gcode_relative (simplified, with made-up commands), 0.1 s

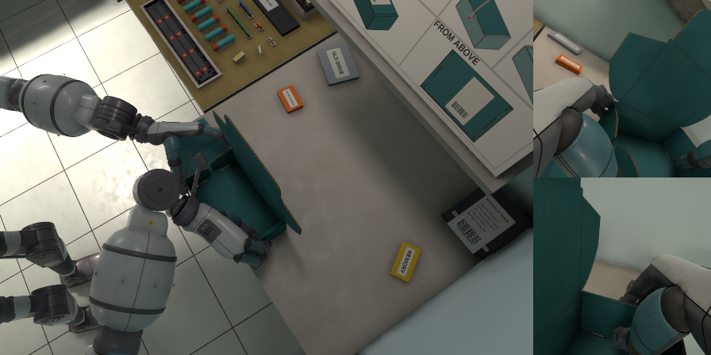R 739 -213 36, 48 -14 -87, 24 -93 28, 7, tips 21 47 151, 31 74 154, 6 75 153. L 687 -21 44, 23 -90 -36, -97 -24 -1, 119, tips 22 15 149, 30 -140 146, 6 -139 150. Base. Camera 753 -397 934, 6 33 -94, 94 -34 -6

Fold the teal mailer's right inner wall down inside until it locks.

T1 G91 G1 X0.0 Y0.0 Z0.0 A0.0 B0.0 C0.0 S0.0
T2 M100 (thumb) 0.0 7.6 -1.1
T2 M100 (index) -0.1 -4.5 -1.6
